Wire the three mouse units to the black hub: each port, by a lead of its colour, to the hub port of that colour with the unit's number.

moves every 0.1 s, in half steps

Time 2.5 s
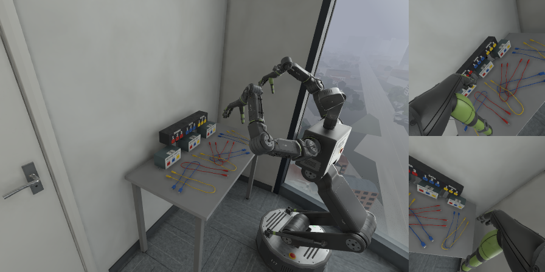C527 R611595620500600501430499572096t515488623i521606624m504606625r487607622l472604602e694583618 L550620538500600500570500428096t515512623i521394624m504394625r487393622l472396602e572617461

R504498499 L504498499
R504494499 L504494499
R504482499e500484500 L502482500e500486500
R504468499e500468500 L502466500e500468500
R504456499e498458498 L504454499e500458500
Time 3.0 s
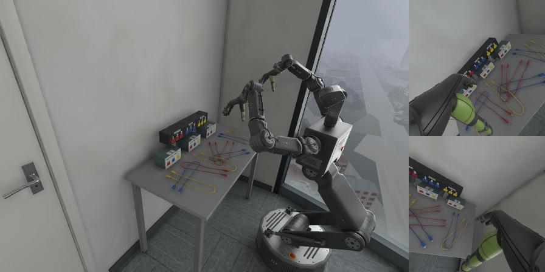C527 R611590620500600501430500572096t515488623i521606624m504606625r487607622l472604602e694580617 L550615538500600500570499428096t515512623i521394624m504394625r487393622l472396602e572613461

R504448501e495456495 L504446499e501454504
R502450500e495456497 L504450499e500456502
R502454500e498458498 L504454499e500458500
R504456499e498458498 L502456500e500458500
R504458499e500460500 L504456501e500460500
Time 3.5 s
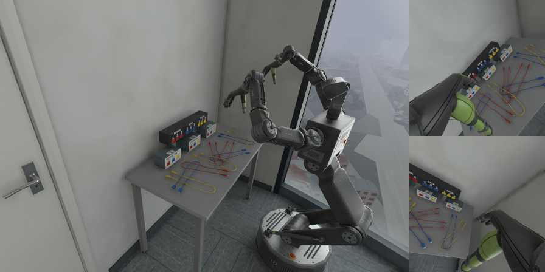C527 R611577620500600501430500572096t515488623i521606624m504606625r487607622l472604602e694568617 L550602538501600500570499428096t515512623i521394624m504394625r487393622l472396602e572601461

R504458499e500460500 L504458501e500460500
R504460499e500460500 L504460499e500462498
R504460499e500460500 L504458499e500462498
R504462499e500462502 L504462499e500462498
R504472499e503466508 L504470499e499468494
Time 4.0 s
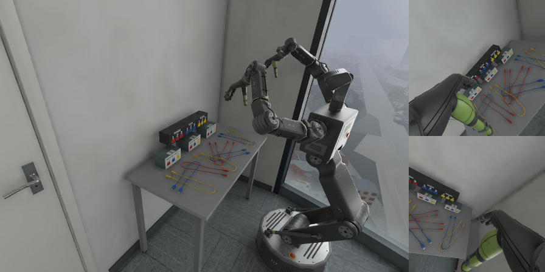C527 R611567620500600501430500572096t515488623i521606624m504606625r487607622l472604602e694557617 L550592538500600500570499428096t515512623i521394624m504394625r487393622l472396602e572590461

R504486499
R504496501
hold
hold
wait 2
Li499500500m500505500r500501500
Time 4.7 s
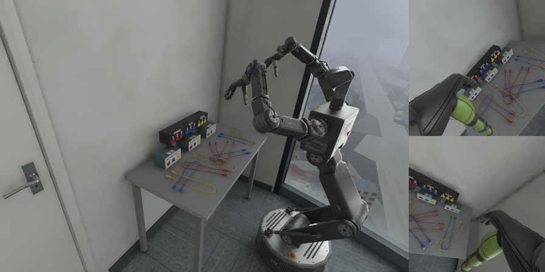C527 R611566620500600501430500572096t515488623i521606624m504606625r487607622l472604602e695555618 L550591538500600500570499428096t515512623i521394624m504394625r487393622l472396602e572588461

Li497500500m500529496r500518501l500505503
Li496500500m501554477r500547490l503533506
Li495500500m502553460r502563461l507560489
Lm502533455r503546449l507558460
Lm501511470r502520460l503531454
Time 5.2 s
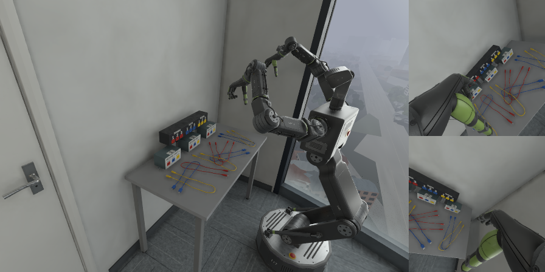C527 R611566620500600501430500572096t515488623i521606624m504606625r487607622l472604602e695555618 L550591538500600500570499428072t515512623i516395624m506454588r489458588l478455593e572588461

Lm500501488l501506468
Lm500500496l500500491
Lr500500495l500500496
B501500501
Lr500500498 B507502506
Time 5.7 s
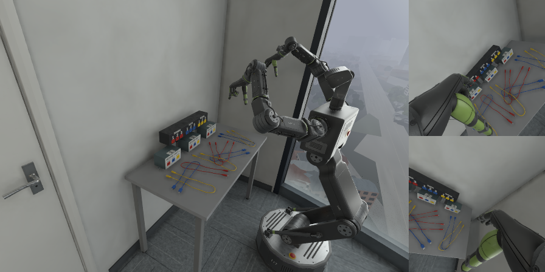C527 R611566620500600501430500571096t515488623i521606624m504606625r487607622l472604602e694555618 L550591538500600500570499428072t515512623i515395624m506456574r490460568l478461560e572588461

Lr500500498 B517504514
B528507524
B538510533
B545512539
B550513542
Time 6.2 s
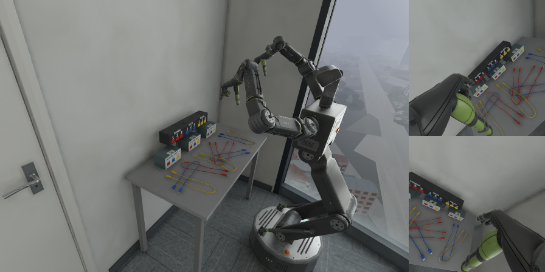C527 R588566620500600501423499564096t515488623i521606624m504606625r487607622l472604602e670555626 L535591533500600500577500436072t515512623i515395624m506456574r490460566l478461560e564588458

B551514544
B550514543
B546513541
B540511535
B533508528
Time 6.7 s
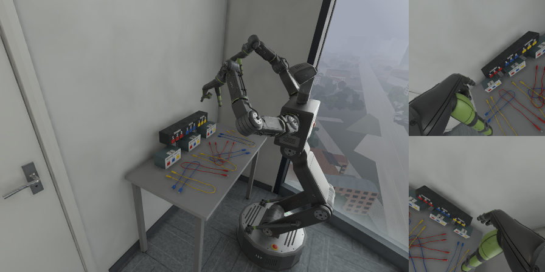C527 R549566616500600501414500551096t515488623i521606624m504606625r487607622l472604602e631554635 L511591522501600500586499449072t515512623i515395624m506456574r490460566l478461560e553588452

B523506520
B511503510
hold
hold
hold
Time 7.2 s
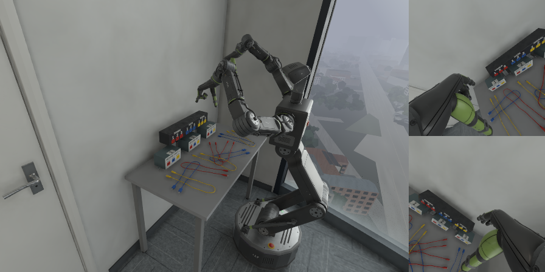C527 R542566614500600501412499548096t515488623i521606624m504606625r487607622l472604602e622554637 L507591518500600500587500452072t515512623i515395624m506456574r490460566l478461560e550588450

hold
hold
hold
hold
hold
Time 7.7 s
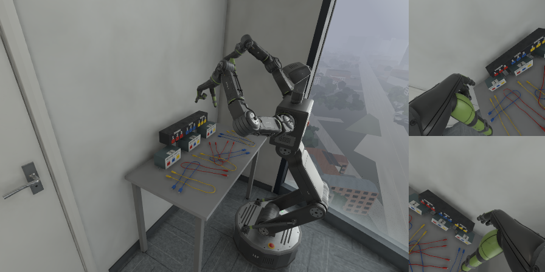C527 R540566614500600501412500548096t515488623i521606624m504606625r487607622l472604602e621555636 L506591519501600500588499452072t515512623i515395624m506456574r490460566l478461560e550588451

R508496501
L504498501
L500500502t500495502i500510502
L496510503500496500500t500488501i500517498
L494522503502490498500t500489501i500516497
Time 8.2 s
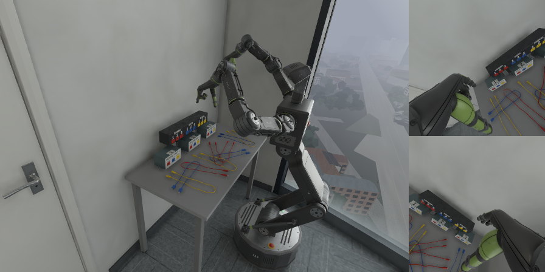C527 R541566614500600501412500548096t515488623i521606624m504606625r487607622l472604602e621555636 L506592519501600500588499453062t515507624i515404625m506456574r490460566l478461560e549589451

L486542504506482497500t500489499i500513489
L480560505506474497500t500490494i501512484
R504498499 L475574506508468497500t500488487i501511487
L473580508510466499500t500488484i501510493
L471584508510466499500t501489488i501510499
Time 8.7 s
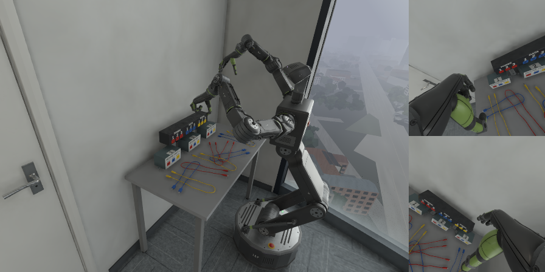C527 R541566614500600501412500548096t515488623i521606624m504606625r487607622l472604602e621555636 L499610520502600507597499476032t516488613i516425608m506456574r490460566l478461560e549595448

L471584508508466499500t501488493i501505500
L473584508508466499500t501490497i500505500e498516498
L473584508510466501500t501492499i500501500
L473582506510464501500t500498499i501507498m500500499r500499499l501500499
L473584506510464501500t500502500i500502500m500501500r500499500l501500500
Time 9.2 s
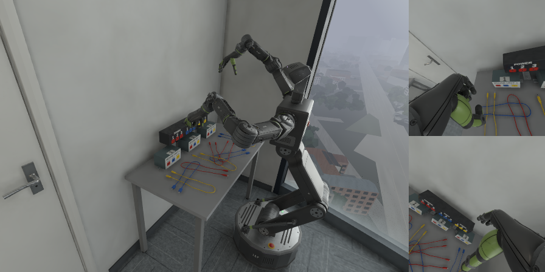C527 R541566614500600501412500548096t515488623i521606624m504606625r487607622l472604602e621555636 L490634522499599516600499509015t517474606i517433608m506456574r490460566l478461560e548601448

L473584508508466503500t500499500
L473584508508466503500t501497501i500499501m500500501r500500501
L473584508508464503500t500496500i500501500e479512525
L473584508509464505500t501492497i502509496m500500498r500500498l500500498e476512532
L475582510509464505500t500499500i500501500m500499500r500500499l500499500
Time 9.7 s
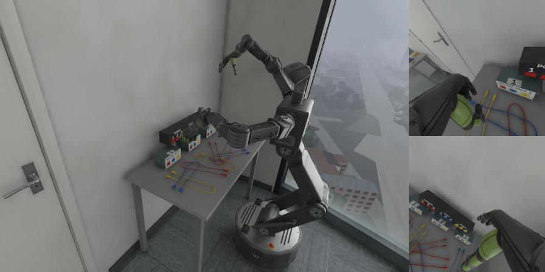C527 R541566614500600501412500548096t515488623i521606624m504606625r487607622l472604602e621554636 L482658524490597522591500541010t517471606i518436607m506457574r490460566l479461559e543605454

L475584510509464505500i499498500m500500501r500500501l500500501
L473584508509466505500i499495502m500500501r500500501l500500501
L473584508509466507500
L473582508507464507500e475530552
L475582510507464507500e474534562
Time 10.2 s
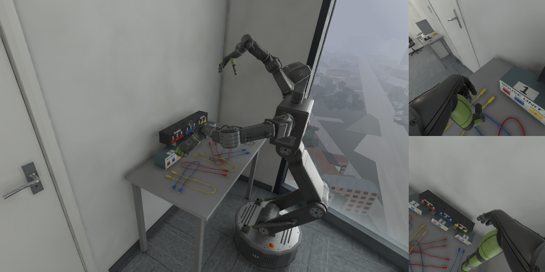C527 R541566614500600501412500548096t515488623i521606624m504606625r487607622l472604602e621554637 L473682525478595524573500568011t517472607i518434608m506457574r490460566l479461560e535613466

L473582510507464507500e479542564
L475584508507466507500e481546567
L479576507505472507500
L487566506503480506500
L494546503500488502500
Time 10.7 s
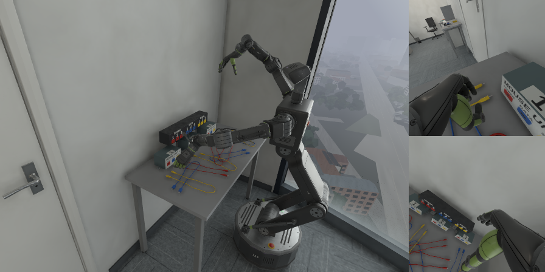C527 R541566614500600501412500548096t515488623i521606624m504606625r487607622l472604602e621555636 L466704527466592521552500586011t517472607i518434608m506457574r490460566l479461560e531625482

L500524502
L502508502
L502500500500500502500
L502496500
hold
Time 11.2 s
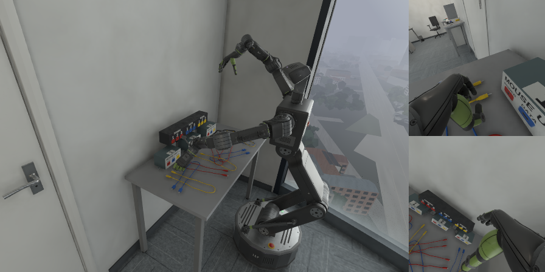C527 R541566614500600501412500548096t515488623i521606624m504606625r487607622l472604602e621555636 L465707527465591520550500587011t517472607i518434608m506457574r490460566l479461560e531627484

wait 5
L504494499
hold
hold
hold
L496502501t500498499i500502499
L488510498t501495498i501504498m500500498r500500498l500500498
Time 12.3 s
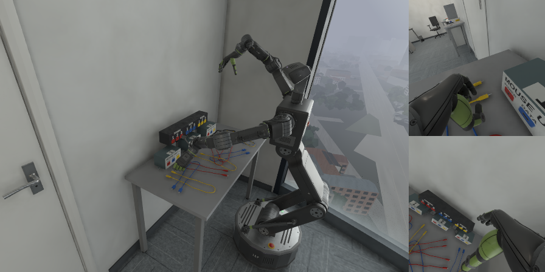C527 R541566614500600501412500548096t515488623i521606624m504606625r487607622l472604602e621555636 L465707527465591520550500587011t517472607i518435608m506457574r490460566l479461560e531627484

L477522495t500498499i500502499m500499500r500500499l501500500
L473530496t500496499i500503499m500500498r500500498l500500499
L482530499t500502501i500499501m500500501r500500501l500500501
L494528499500502500500i500499501
L500518500
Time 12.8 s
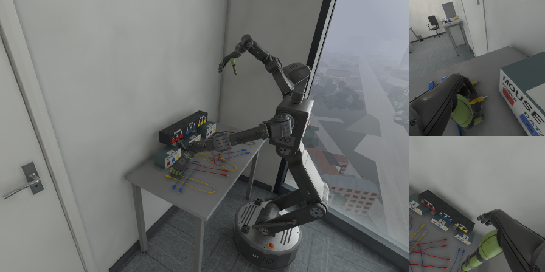C527 R541566614500600501412500548096t515488623i521606624m504606625r487607622l472604602e621555636 L460715526465592520550500586007t518469606i518437607m506457573r490460565l478461559e531633488

L502510500
L502502500
hold
hold
Lt499495500i500504500
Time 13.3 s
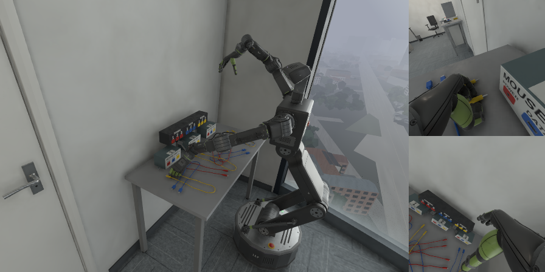C527 R541566614500600501412500548096t515488623i521606624m504606625r487607622l472604602e621555636 L459717526465592520551500586009t518470606i518436607m506457574r490460566l478461560e531634489

hold
Li500504500
Li501504500
Li501504500
Lt500499500i500504500
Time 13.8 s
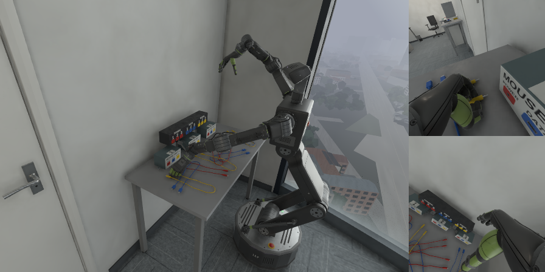C527 R541566614500600501412500548096t515488623i521606624m504606625r487607622l472604602e621555636 L459717526465592520550500586001t518465606i519442608m506457574r490460566l478461560e531634489

Lt500501500i500501500
Lt500498498i500503498m500500499r500500499l501500499
Lt501494497i501505497m500500497r500500497l501500497
R504498501 Lt501493496i501506496
Lt501494498i501506498m500500497r500500497
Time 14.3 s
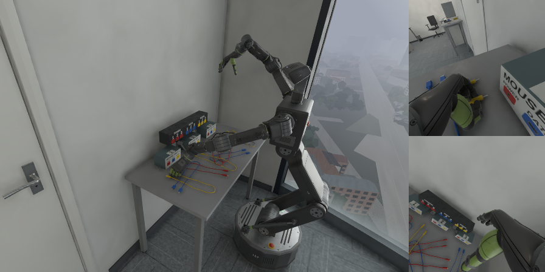C527 R541566614500600501412500548096t515488623i521606624m504606625r487607622l472604602e621555636 L459717526465592520550500586000t518464605i519444606m506456571r490460563l479461557e531634489

Lt500497499i500503499m500500497r500500497l501500498
Lt500498500i500502500m500500497l501499498
L502498502t500497499i500503499m500500497r500500497l500499498
Lt500497499m500500497r500500497l500500498
L504494501m500500497l500500498e499494504
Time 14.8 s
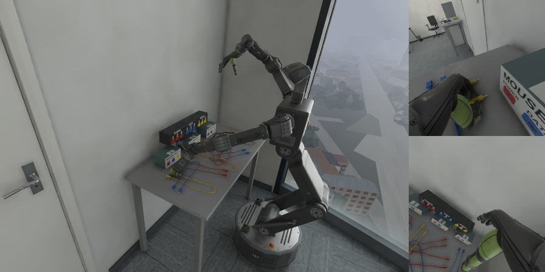C527 R541566614500600501412500548096t515488623i521606624m504606625r487607622l472604602e621555636 L460717526465592520550500586000t518465605i519444607m506456567r490460559l479460554e531634489

L504488499t501496498i501504498m500500497r500499498l500499498e498488500
L508472497r500499498l500499498
L514458488500496500500t500497499i500503499m500499498
L526442466500490500500m500499499r499498499l500499499
L537434444500486500500m500499500
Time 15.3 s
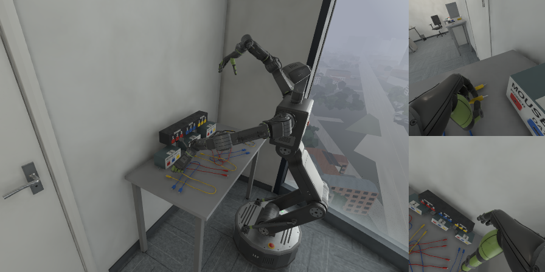C527 R541566614500600501412500548096t515488623i521606624m504606625r487607622l472604602e621554637 L464707521464592519546500589000t517465606i519444608m506456563r490458557l478459552e531628482

L545450429500482500500t501496499i501504498
L552472420500478500500t501495498i501505497e516478437
L553490416500478500500t501494497i501506497m500500499e521484436
L555500414498478500500t501493497r500499499e526492438
L555504414498476500500t501494498e527492444
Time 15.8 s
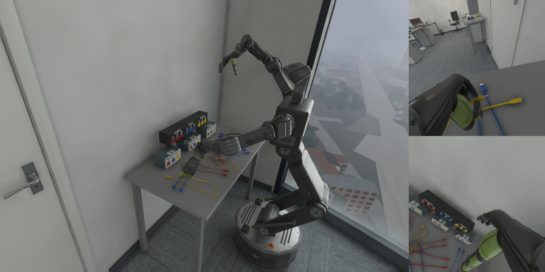C527 R541566614500600501412500548096t515488623i521606624m504606625r487607622l472604602e621555636 L478702499461591511528501596000t518464606i519444608m506455563r490457556l478458551e537622464

L555506416500476500500t500497499i500503499
L555504416500476500500
L555504416500478500500m500500501r500500501
L553506418500478500500i501504498
L550512422500478498500
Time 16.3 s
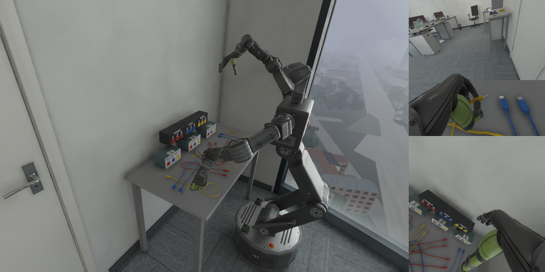C527 R541566614500600501412500548096t515488623i521606624m504606625r487607622l472604602e621555636 L493705476459591502506500600000t517465606i519444608m506455564r490457557l478458551e547621449

L538524442500484498500e534524467
L527536462500490500500e529542478
L517538475498494500500e521542489
L509534489e510532499
L504524497500498500500e503520504
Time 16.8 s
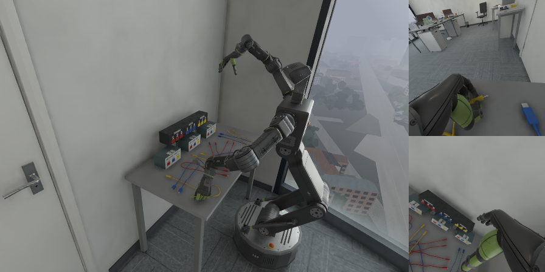C527 R541566614500600501412500548096t515488623i521606624m504606625r487607622l472604602e621555636 L498714468460591499499501600000t517465606i519444608m506455564r490457557l478458551e554628444

L502514502e501514504
hold
hold
hold
Lt500498499i500502499
Lt500499500i500501500
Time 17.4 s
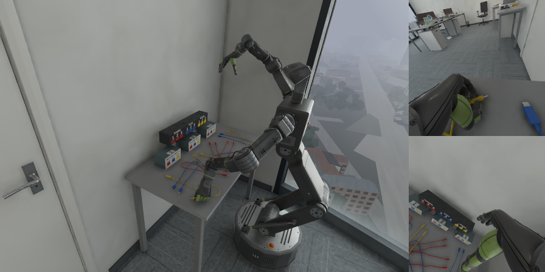C527 R541566614500600501412500548096t515488623i521606624m504606625r487607622l472604602e621555636 L498715468459591499498500600000t517465606i519444608m506455564r490457557l478458551e554630444

Lt500502500i500498500
Lt500504501i500496500
Lt500507500i499491499m500500502r500501501l500501501
Lt500507501m500501505r500502504l500500503
Lt500505500m500500506r500500504l500502505
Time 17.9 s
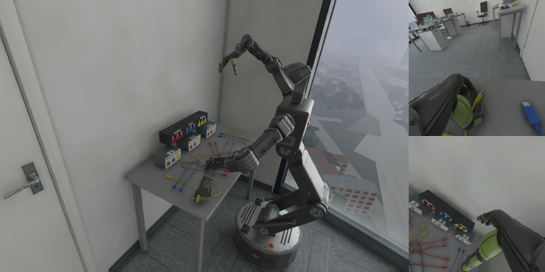C527 R541566614500600501412500548096t515488623i521606624m504606625r487607622l472604602e621555636 L498715468460591499499500600010t517471607i518436608m506456566r490458558l478459553e554630444

L502498500t500501499m500500506r500500504l500501503
Lt500499499m500500505r500500503l501502504
Lm500501504
Lr500500502l501501503
Lr500500502
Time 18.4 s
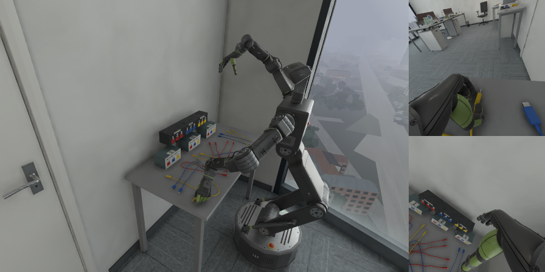C527 R541566614500600501412500548096t515488623i521606624m504606625r487607622l472604602e621555636 L498716468459591499499500600011t517472606i518434608m506457573r490458563l479461558e554630444

hold
Lr500501501l500500501
L502496502r500501501
L502492502
L502484502r500501501
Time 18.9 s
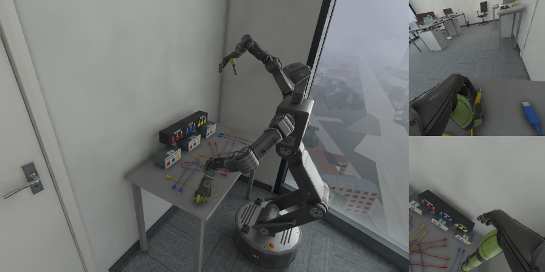C527 R541566614500600501412500548096t515488623i521606624m504606625r487607622l472604602e621555636 L498715468460591499499500600011t517472606i518434608m506457574r490459566l478461560e554630444

L504472501
L513466504
L524464511
L528468514
L522478511e509502493
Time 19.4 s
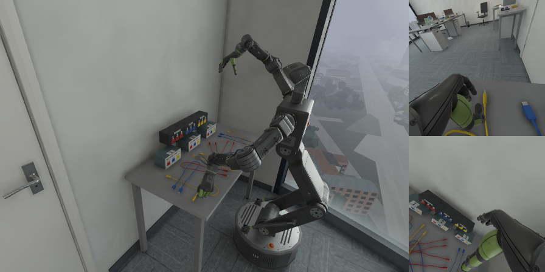C527 R541566614500600501412500548096t515488623i521606624m504606625r487607622l472604602e621555636 L501708470459591499499500600011t517472606i518434608m506457574r490460566l478461560e555627442

L513488506e507506495
Le504504497
L502496502
hold
hold
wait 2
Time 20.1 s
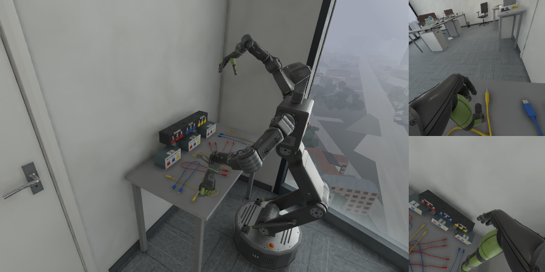C527 R541566614500600501412500548096t515488623i521606624m504606625r487607622l472604602e621555636 L503706471459591499499500600011t517472606i518434608m506457574r490460566l478461560e557627441

hold
Rm500499500
Ri498500500m500488501r500494501l500499500
Ri496500500m500457488r500467498l502482507
Ri495500500m502442464r502438474l505451500
Rm502455454r502444453l507437475
Ri498500500m502479464r503468451l505454452
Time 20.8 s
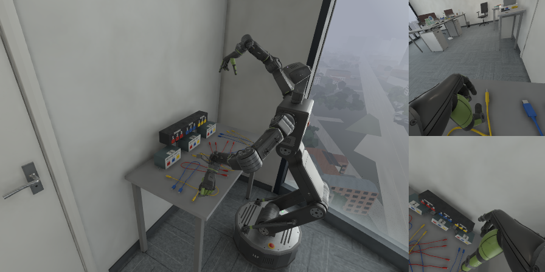C527 R541566614500600501412500548074t515488623i516605624m505549594r489547599l476556603e621555636 L503706471459591499499500600011t517472606i518434608m506457574r490460566l478461560e557627441

Rm501495484r502492471l503482460
Rm500498493r500499490l501500479
Rm500499496l501500496
Rm500500497r500501496l500501497 L502494502
L504488501
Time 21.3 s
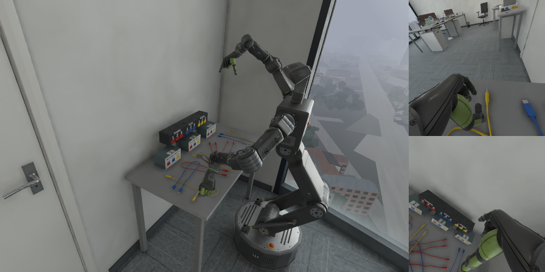C527 R541566614500600501412500548072t515488623i516605624m506543575r490540569l479538561e621555636 L503706471460591499499500600011t517472606i518434608m506457574r490460566l478461560e557627441

Rr500500498l500501499 L505476503500504502500
Rr500500499l500500499 L502460512499510504500
L495454525499518506500
L487460540501526508500
L480464547503532510500
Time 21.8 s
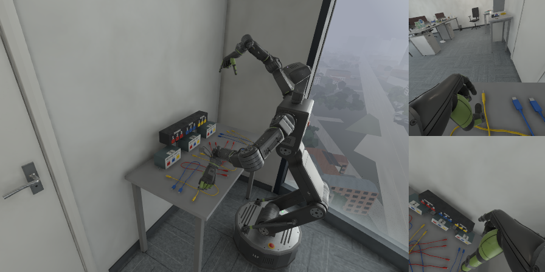C527 R541566614500600501412500548072t515488623i516605624m506544575r490540566l478539559e621555636 L502697477456590504512501599011t517472606i518434608m506457574r490460566l478461560e558624440

L479466549504534512500
L481466549504536512500
L481466551504536512500
L481466549504534512500
L481468549506534511500
